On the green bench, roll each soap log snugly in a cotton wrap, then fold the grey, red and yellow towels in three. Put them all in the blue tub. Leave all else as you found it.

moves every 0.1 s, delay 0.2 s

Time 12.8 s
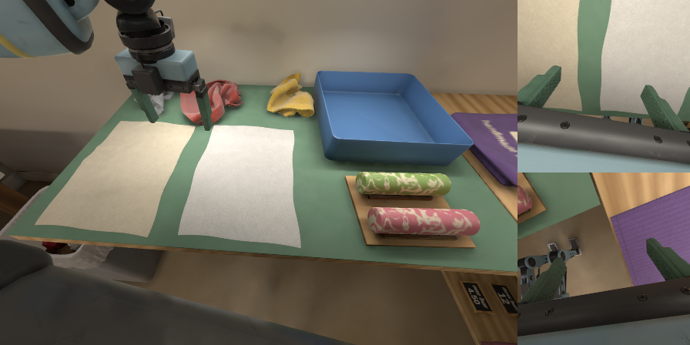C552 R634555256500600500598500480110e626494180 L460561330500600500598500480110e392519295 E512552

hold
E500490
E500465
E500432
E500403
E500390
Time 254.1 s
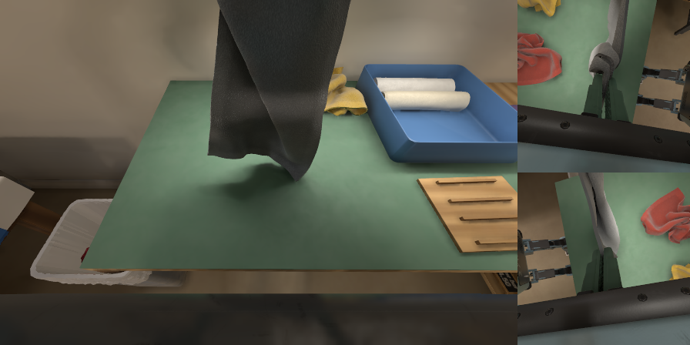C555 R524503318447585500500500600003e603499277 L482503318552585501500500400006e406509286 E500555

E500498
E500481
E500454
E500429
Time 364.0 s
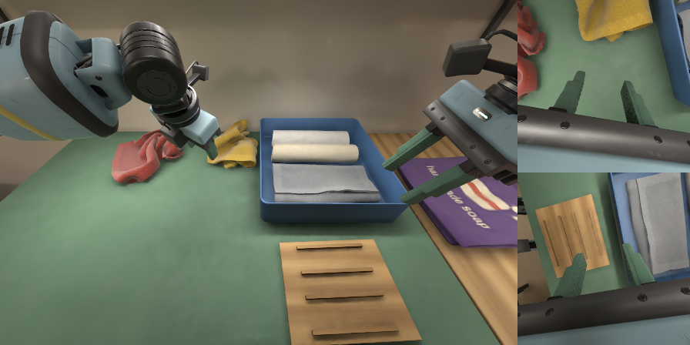C545 R550554295459591508500491600051e635527252 L466569337501591541587519455050e395528283 E500545

R499500499500500501500 L498500502501499500500
hold
R500500500
hold
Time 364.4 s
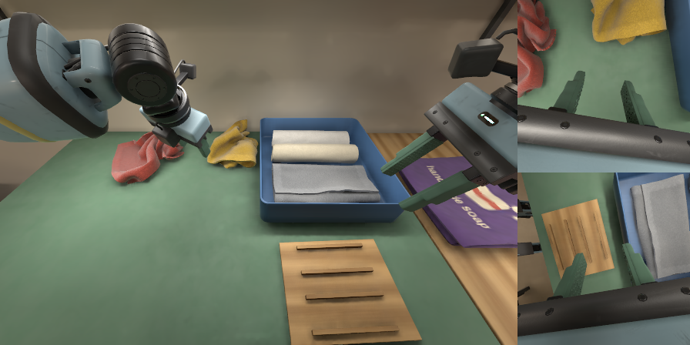C545 R548554294458590508500491600051e635527252 L463569338500591542589520459050e394528282 E500545

B500502500
B500505500
B500509500
B500513500
B500517500
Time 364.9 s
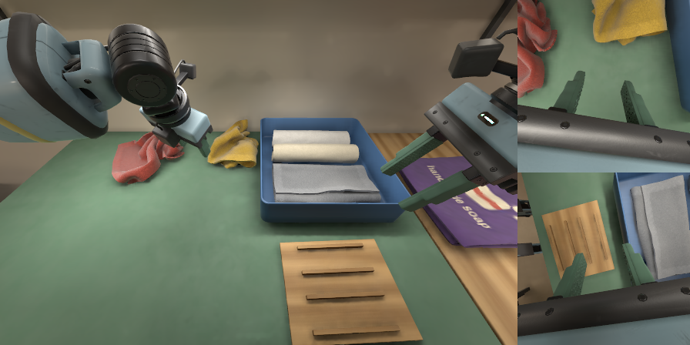C545 R548554293458590508500491600051e635527252 L463568338499590543589520459050e394528282 E500545

B500521500
B500524500
B500526500
B500528500
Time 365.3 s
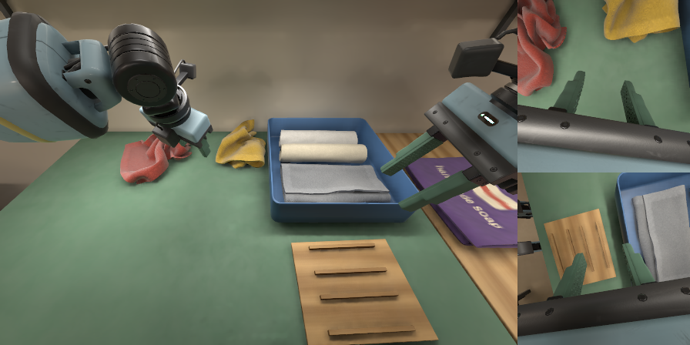C545 R548554294458590508500491600051e634527252 L463568338499590543589520459050e393528282 E500545

B500531500
B500534500
B500535500
B500537500
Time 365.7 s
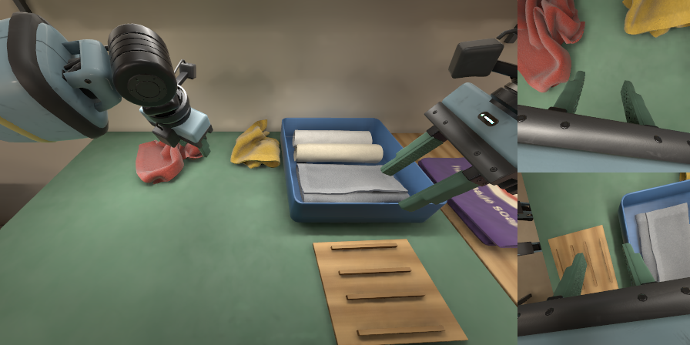C545 R548554294458590508500491600051e633527252 L463568338499591543589520459050e392528282 E500545

B500538500
B499538500
B499538500
B500538500
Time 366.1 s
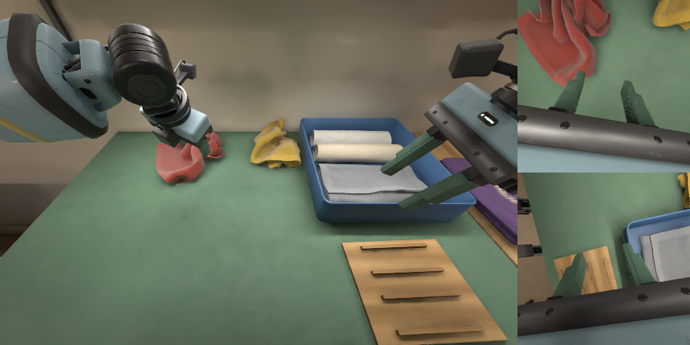C545 R548554293458590508500491600051e633527252 L463568338500591543589520459050e392528282 E500545

B500538500
B500537500
B500536500
B500534500
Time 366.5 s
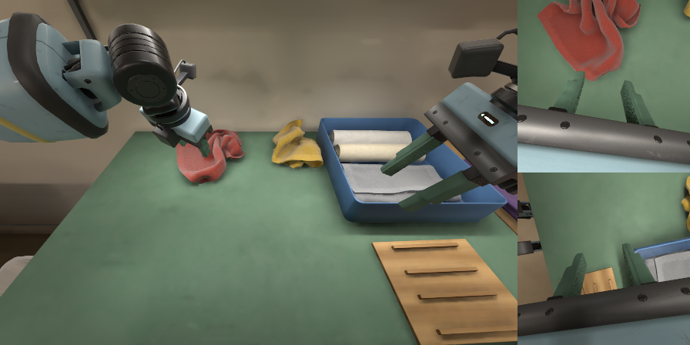C545 R548554293458590508500491600051e633527252 L463568338500591542589520459050e392528282 E500545

B500532500
B500529500
B500527500
B500524500
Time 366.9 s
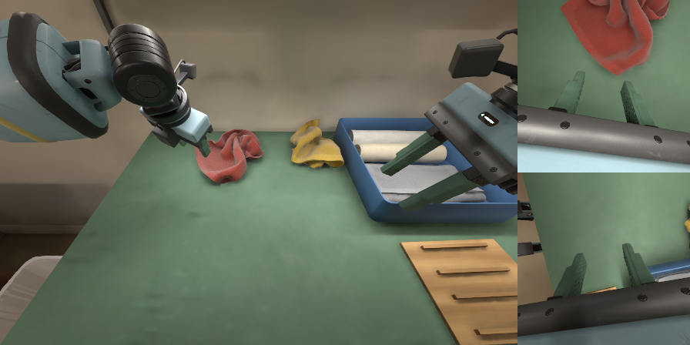C545 R548554293458590508500491600051e634527252 L463568338500591543589520459050e393528282 E500545

B500521500
B500517500
B500514500
B500510500
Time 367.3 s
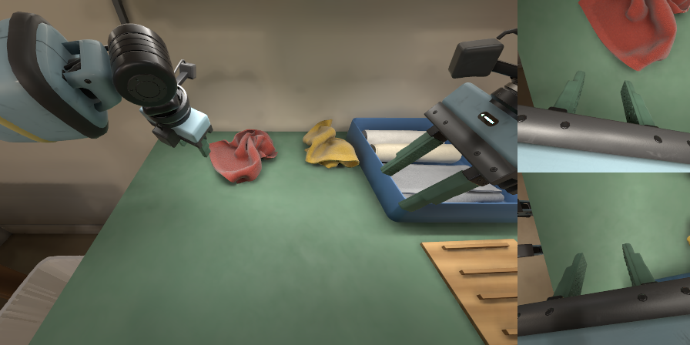C545 R548553293458590508500491600051e635527252 L463568338500591543589519459050e394528282 E500545

B500507500
hold
hold
hold
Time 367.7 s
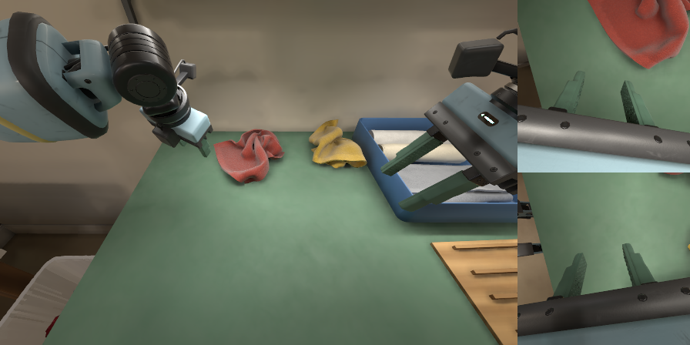C545 R548554293458590508500491600051e636527252 L463568338500591543589519459050e395528282 E500545

L498501506500502499500
L495503514499503497500
L493506520498505496500
L492508524498506495500
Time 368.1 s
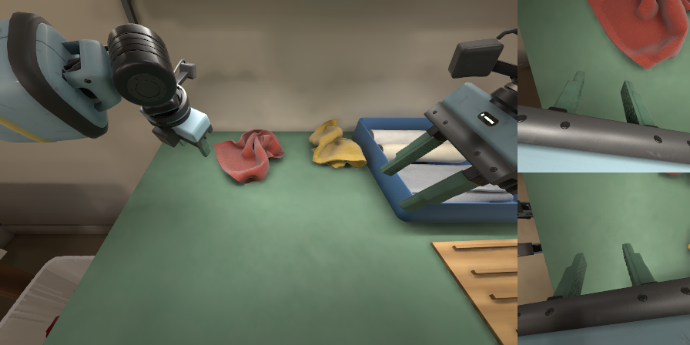C545 R548554294458590508500491600051e635527252 L463569340501591542589518458050e394529282 E500545

L492509528498507494500
L493511530498508493500
L495513532498509493500
L497514532498509493500
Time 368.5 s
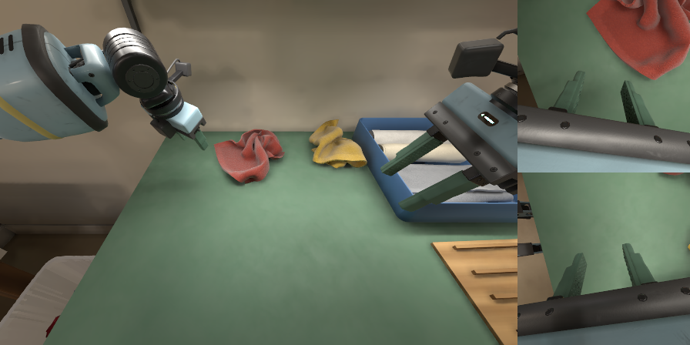C545 R548554293458590508500491600051e636527252 L460572351513591538585510449050e393534283 E500545

L500514531499508495500e515509509
L501516530499507497500e519507510
L502518530500506499500
L502520528500505500500
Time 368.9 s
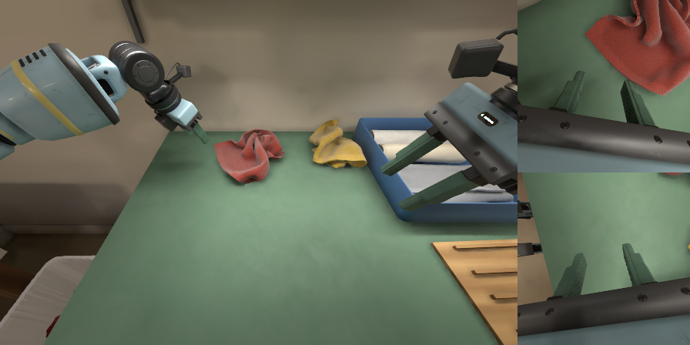C545 R548554294458590508500491600051e636527252 L459578365526591533578501438050e400539287 E500545

L504518526501505500500
L504518523501504500500
L504515518500503500500
L504511513500502501500
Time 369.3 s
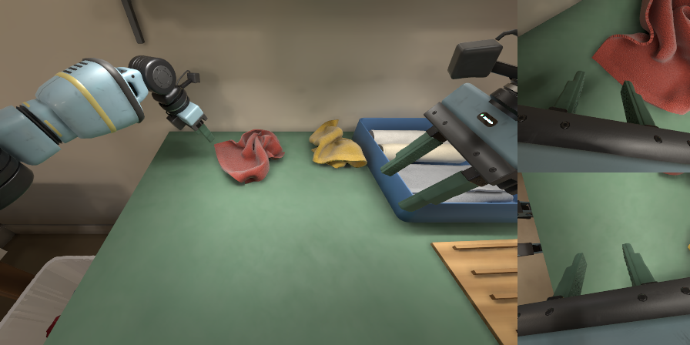C545 R548554294458590508500491600051e636527252 L460586377529591531573500432050e412544292 E500545

L503506507
L501502502501501500500
hold
hold
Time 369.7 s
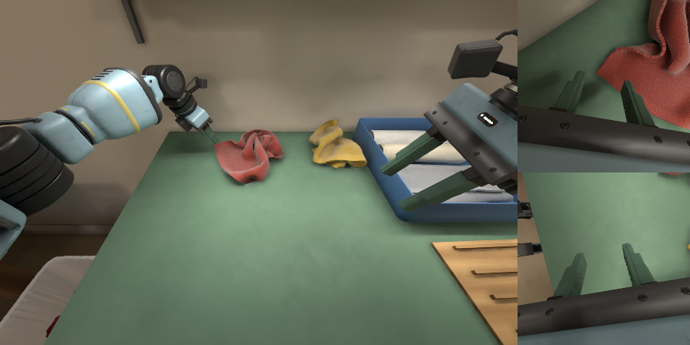C545 R548554294458590508500491600051e635527252 L461590382529591530571500430050e418545293 E500545

L502503502499500500497
L503506503499500499496
L505509505
L504511506499500499497
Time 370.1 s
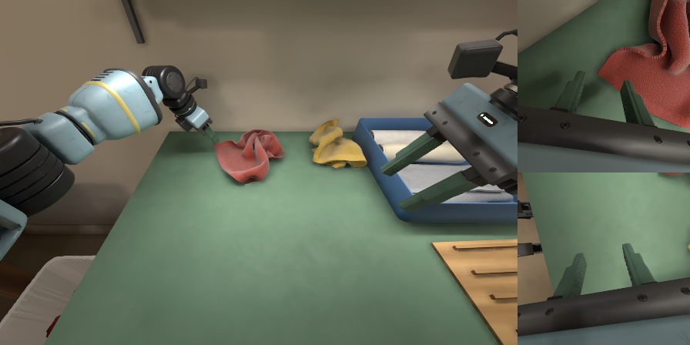C545 R548554294458590508500491600051e636527252 L461591383530591529570499429046e420546294 E500545

L505512506498501499500
L505512505498501499500
L504510505499501499500
L503508504
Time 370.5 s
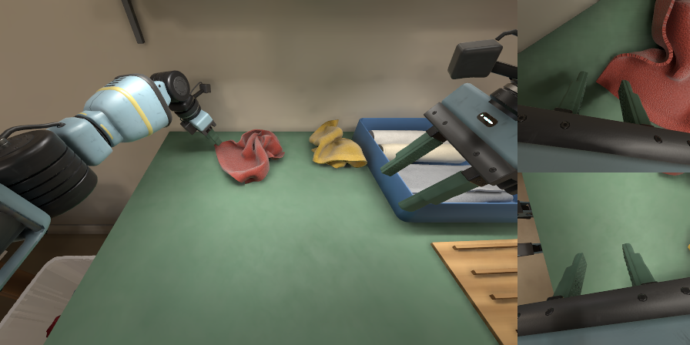C545 R548554294458590508500491600051e636527252 L463596385532591527570497429043e430548295 E500545

L502504502
L501502501500500500500
hold
hold
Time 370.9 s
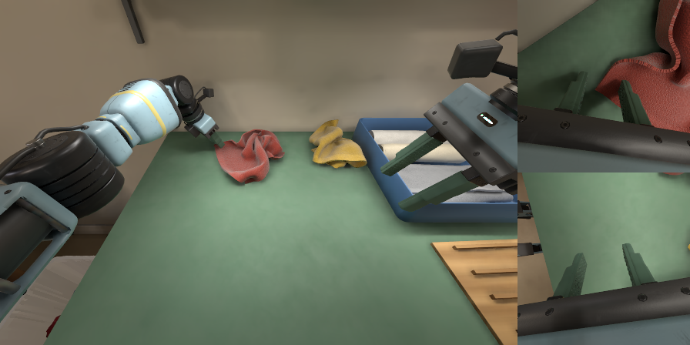C545 R548554294458590508500491600051e635527252 L465599386533591526569496428043e436548295 E500545

hold
L500500500
L500502500
L501503501
L501503501
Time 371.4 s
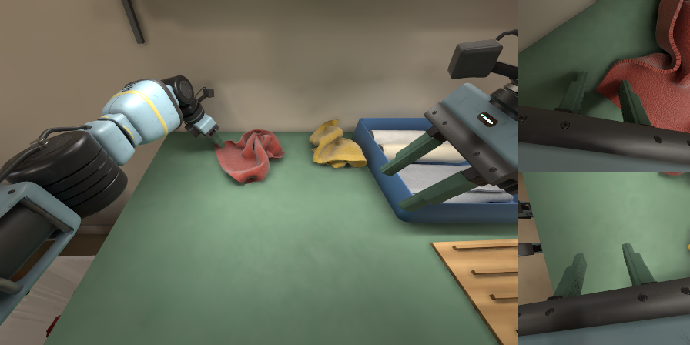C545 R548554294458590508500491600051e636527252 L465599386533591526569495428043e436548295 E500545

L502502501
hold
L501502500
hold
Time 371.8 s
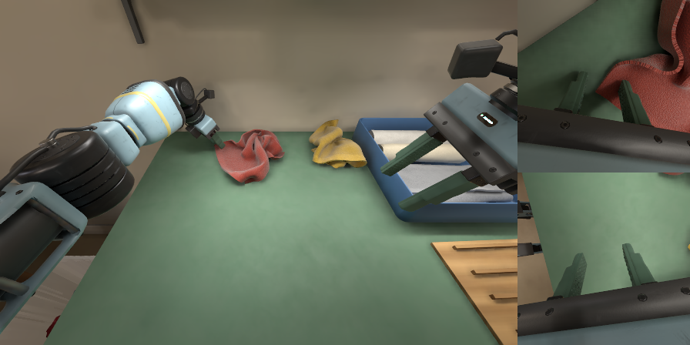C545 R548554294458590508500491600051e636527252 L465600387533591526569495428043e440548295 E500545

L501502500
L501503500
hold
L501502500500500500496
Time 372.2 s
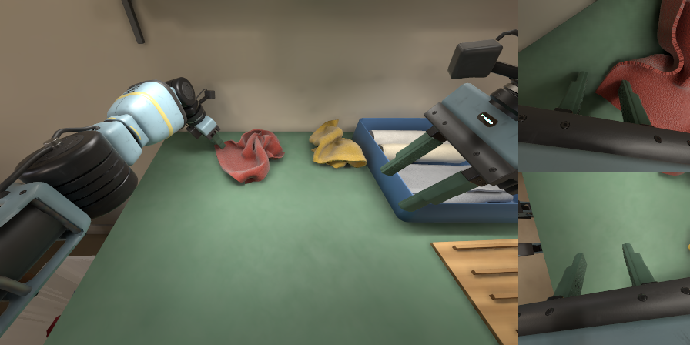C545 R548554294458590508500491600051e636527252 L465600387533591526569495428043e441548295 E500545

hold
L502503500500500500496
L502503499500500500496
L502502499500500500496
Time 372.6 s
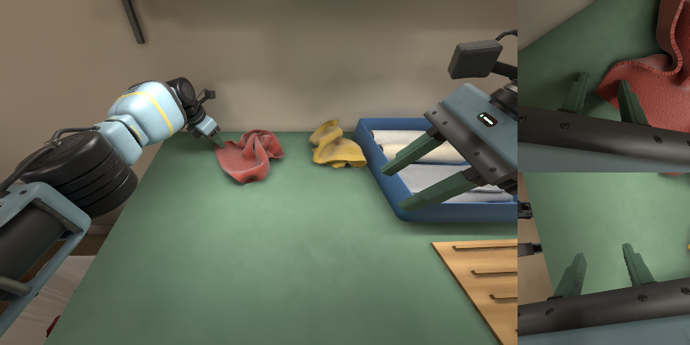C545 R548554294458590508500491600051e636527252 L465600387534590526569495428037e440548296 E500545

L502503499500500500495
L502503499500500500496
L502503499500500500496
L502503499500500500496
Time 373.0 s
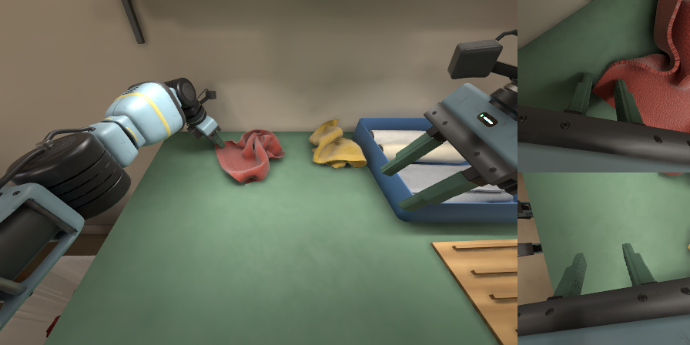C545 R548554294458590508500491600051e636527252 L466600386534591526569495428029e436549296 E500545

L502503499500500500496
L503503498500500500496
L502503498500500500496
L503503498500500500496
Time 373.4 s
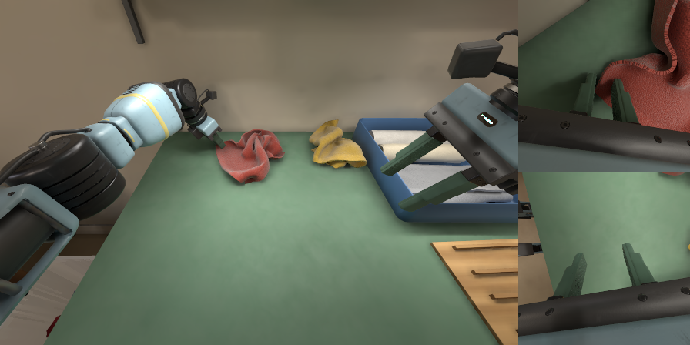C545 R548554294458590508500491600051e636527252 L467600385534591526569495428021e434549295 E500545

L503503498500500500496
L503504498500500500496
L503504498500500500496
L504503497500500500497
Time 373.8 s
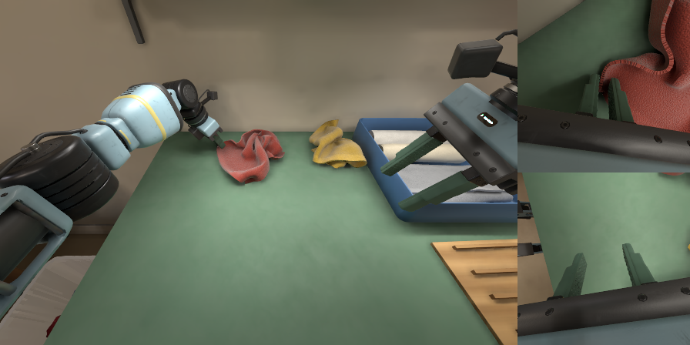C545 R548554294458590508500491600051e636527252 L468600385534590526569495428013e431550295 E500545

L503503498500500500497
hold
L500504500499500500497
hold
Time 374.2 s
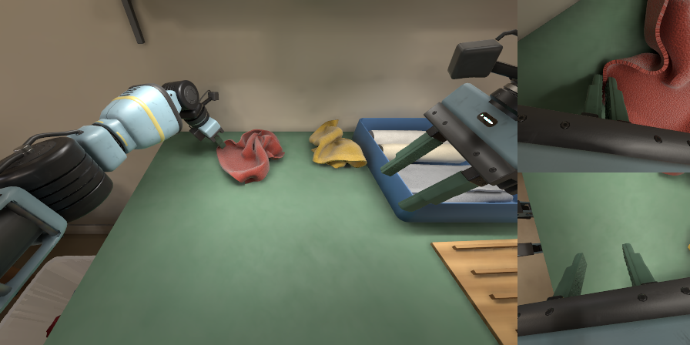C545 R548554294458590508500491600051e636527252 L468600384533590527569496428006e429550295 E500545

L500503500
hold
hold
L500498498500500501505
L500492496501500501500
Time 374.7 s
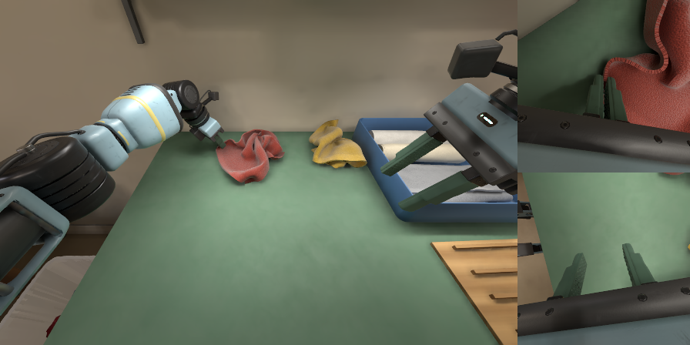C545 R548554294458590508500491600051e636527252 L469600384534590526569495428004e430550295 E500545

L500485493501500501500
L501479490501501501500
L501477487501502501500
L501477486500503500500
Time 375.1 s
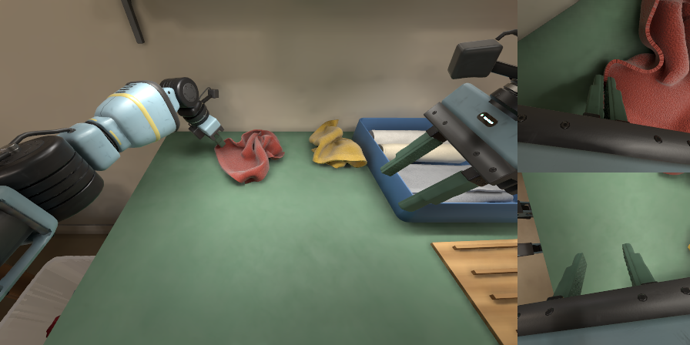C545 R548554294458590508500491600051e636527252 L469596382532591527569497428004e423548294 E500545

L502477485500503500500
L502477484500503501500
L502478483501503501500
L502479483e484488496
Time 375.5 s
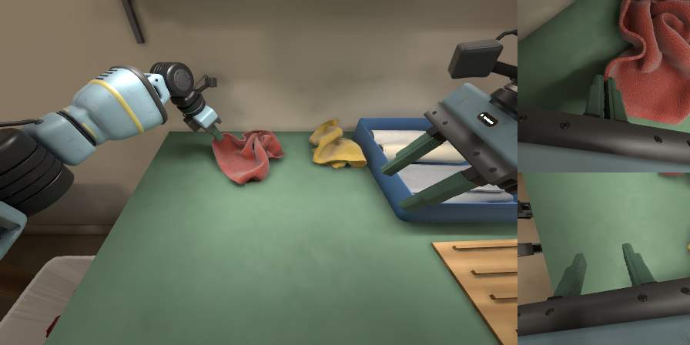C545 R548554294458590508500491600051e636527252 L470586375533591527566498425004e415544293 E500545

L502481482500502500500
L502483483500503500500
L502486486500503500500
L501491489
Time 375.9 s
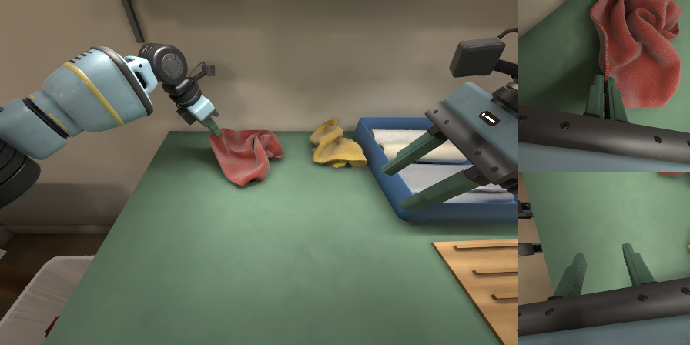C545 R548553293458590508500491600051e635527252 L470576367533591527564500423004e408540290 E500545

L500496494
L500499498
hold
hold
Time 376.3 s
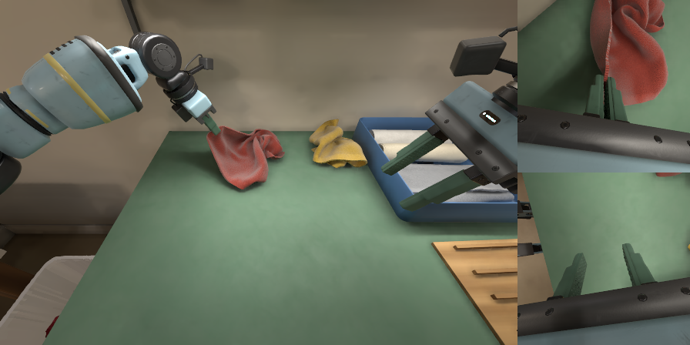C545 R548553293458590508500491600051e635527252 L471573363533591526562500422004e406539289 E500545

L500500500 E500493
E500474
E500456
E500451
E500464
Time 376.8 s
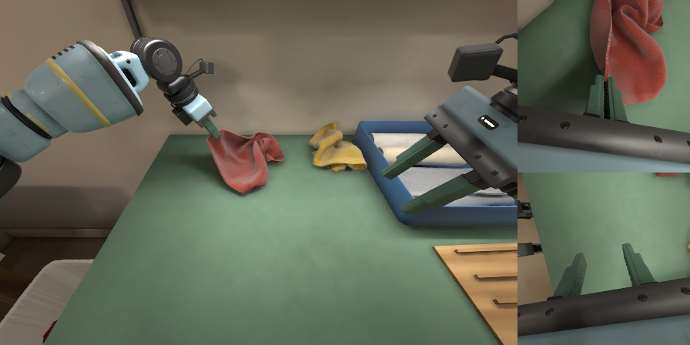C542 R548554293458590508500491600051e635528251 L471574363533591526562500422004e406540289 E500542

hold
hold
hold
hold
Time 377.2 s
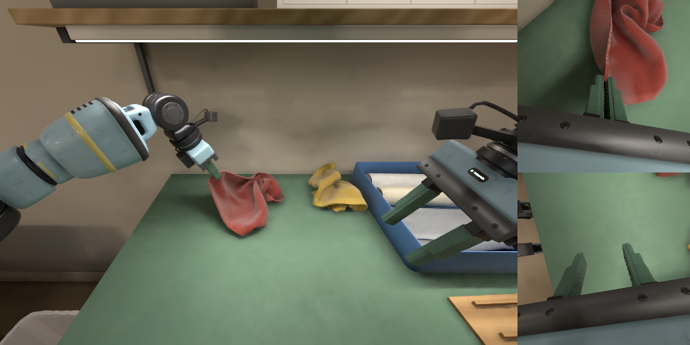C533 R548558291458590508500491600051e635531250 L471578361533591526562500422004e406543288 E500533

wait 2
B499500500
B490501500
L500500499501501501500 B475501500
B460501500
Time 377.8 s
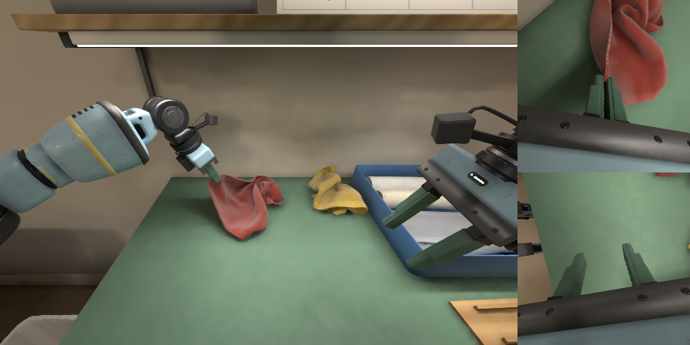C533 R548558291458590508500491600051e635531249 L471578361533591526562499422004e406543286 E500533

L500495496501500500500 B450501500
B446501499
L500500500 B450501499
B459501500
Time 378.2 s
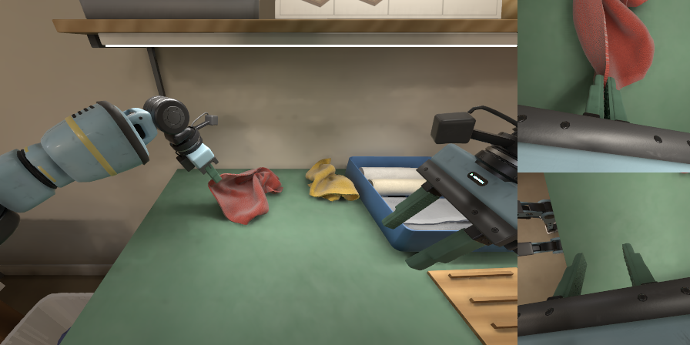C533 R548558292458590508500491600051e635532250 L471577361533591527562501422004e406544288 E500533

B475500500
B491500500
hold
hold
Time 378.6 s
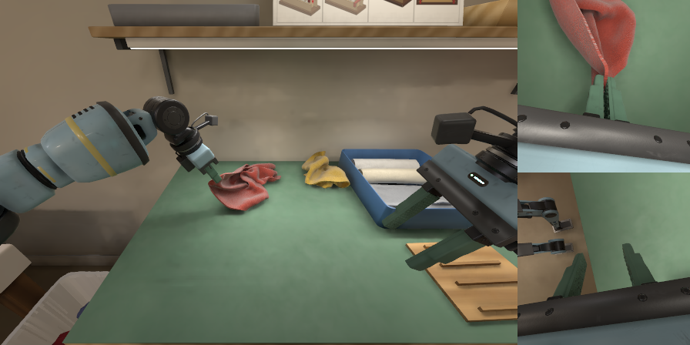C533 R548558292458590508500491600051e635532251 L471577362533591527562501422004e406544289 E500533

hold
hold
hold
hold
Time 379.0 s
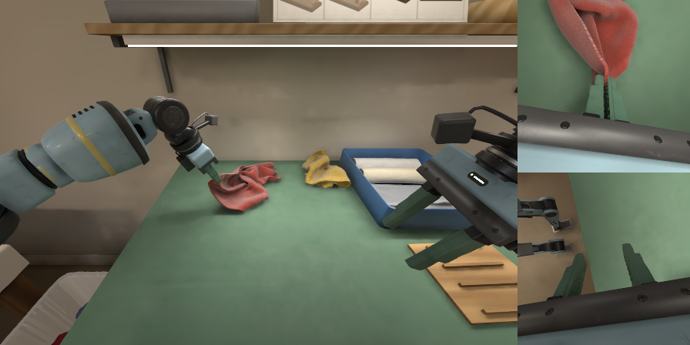C533 R548558292458590508500491600051e635531250 L471578361533591526562500422004e406544288 E500533

hold
hold
hold
hold
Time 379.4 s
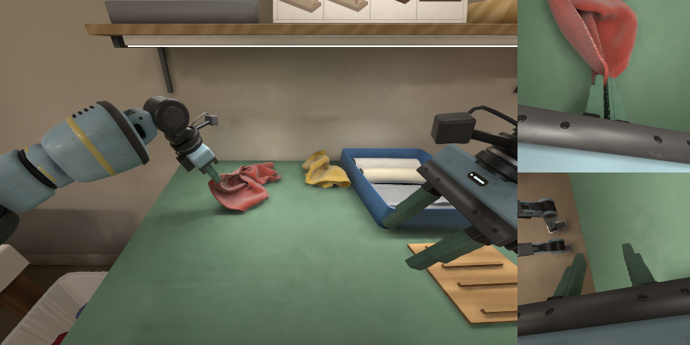C533 R548558291458590508500491600051e635531250 L471578361533591526562500422004e406544288 E500533

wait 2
R499499501500500501500 L501496497500501500500
R499499502500500503500 L501492493500503500500
R498498503500500504500 L501489491500504500500
R498498503500500504500 L502488490500504500500
R497498504499500505500 L503486488501504500500
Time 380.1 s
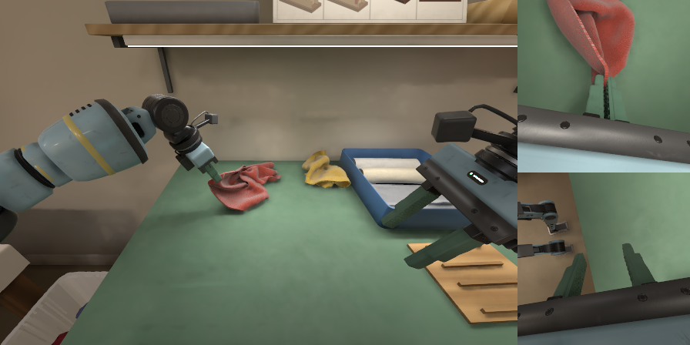C533 R548558292455589508500491600051e636532249 L471576359533591525560500420004e405543287 E500533

R497498504499500506500 L502484487501505500500
R497497505500499507500 L502482485500506500500
R496496506500499507500 L503480484500507500500
R496496506499500508500 L503477483500507500500
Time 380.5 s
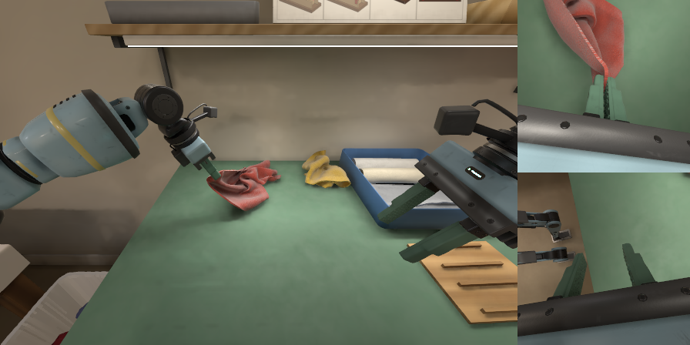C533 R547557294448585507500492600051e637534249 L472569354535590524554501416004e403540286 E500533

R495496506499500508500 L503476482500507499500
R496496506499500508500 L504476482500508499500e495488496
R495496506499499509500 L504475483500508500500
R496495506500499509500 L504474483501508500500
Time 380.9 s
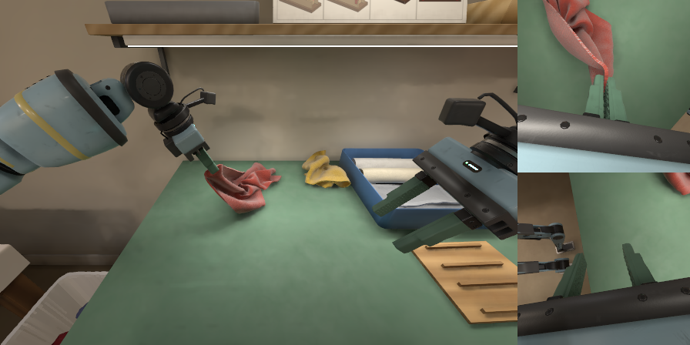C533 R545555296439579506501493600051e637536248 L473560346538590521545501411004e401536284 E500533

R496496506500500508500 L503474483501508500500
R496495507499500508500 L502474484500507500500
R496495507499500509500 L503473484500507499500
R496496506500500509500 L504474484499507499500
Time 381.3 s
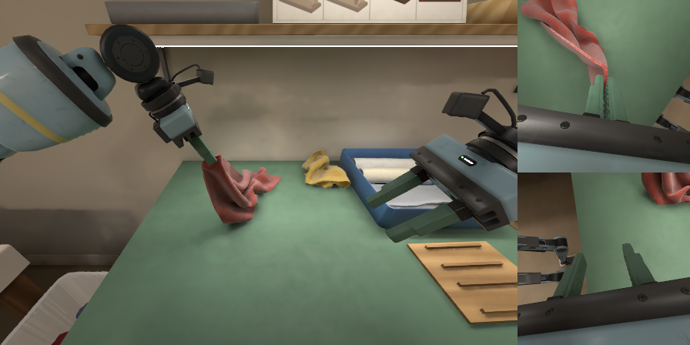C533 R543553299429570504501494600051e637538248 L475548339540590517535503406004e400531283 E500533

R496496506500500509500 L504473484499506498500
R496495506499499509500 L504473485499506498500e502487497
R496495507499499508500 L503473485500506498500
R496495507499500508500e501501501 L503473486500505498500
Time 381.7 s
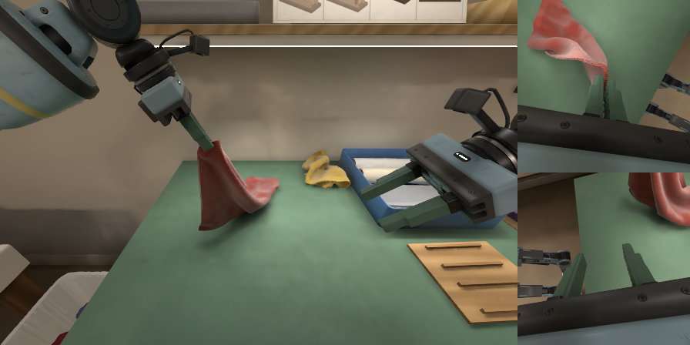C533 R541551302420560503501495600051e638541248 L476537332543589513526502403004e401526282 E500533

R496496506499500509500 L503472486499505498500
R496495506500500509500 L503472486499506498500
R496495507500500508500 L503472487499506498500
R496495507499499508500 L503472488499506498500
